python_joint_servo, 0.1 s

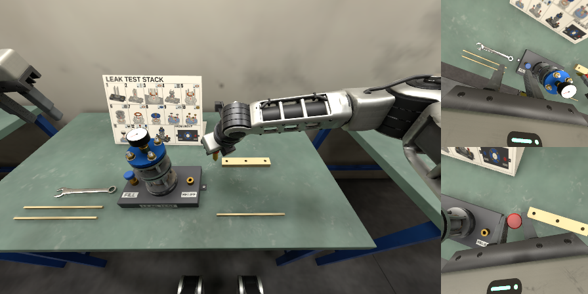R joints 89 22 -101 107 59 -64 -116, 466 17 934, 43 25 -87, 50 -87 0, 29. L joints 101 79 -74 110 -87 105 42, 395 390 1117, 21 4 -98, 20 -98 0, 42. Torso joints 424. Base. Head 0 46. Camera 121 0 1299, 70 0 -72, 0 -100 0
right.servo_j([1.555, 0.380, -1.763, 1.862, 1.025, -1.118, -2.025])
right.gripper.move(0.029)
left.servo_j([1.760, 1.376, -1.286, 1.915, -1.520, 1.841, 0.734])
left.gripper.move(0.042)
torso.move(0.424)
base.move(0.000, 0.000, 0.000)
head.move(-0.002, 0.800)

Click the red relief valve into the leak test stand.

right.servo_j([1.584, 0.221, -1.752, 1.891, 1.023, -1.220, -1.863])
right.gripper.move(0.000)
head.move(0.000, 0.800)
